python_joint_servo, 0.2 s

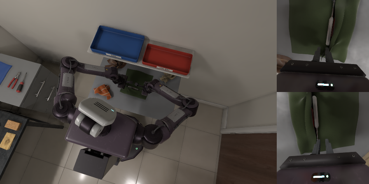R joints 69 40 -105 100 -46 -25 50, 454 -106 793, 22 18 -96, 97 -2 22, 16. L joints 79 29 -117 97 -42 -20 60, 459 57 798, 22 -19 -96, -97 1 -22, 16. Torso joints 779. Base. Camera 66 -163 2041, 27 8 -96, 27 -96 0
right.servo_j([1.201, 0.701, -1.833, 1.738, -0.805, -0.433, 0.870])
right.gripper.move(0.016)
left.servo_j([1.377, 0.499, -2.045, 1.693, -0.740, -0.356, 1.050])
left.gripper.move(0.016)
torso.move(0.779)
base.move(0.000, 0.000, 0.000)

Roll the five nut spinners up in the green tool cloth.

right.servo_j([1.209, 0.748, -1.827, 1.793, -0.768, -0.447, 0.842])
left.servo_j([1.394, 0.542, -2.041, 1.747, -0.712, -0.381, 1.028])
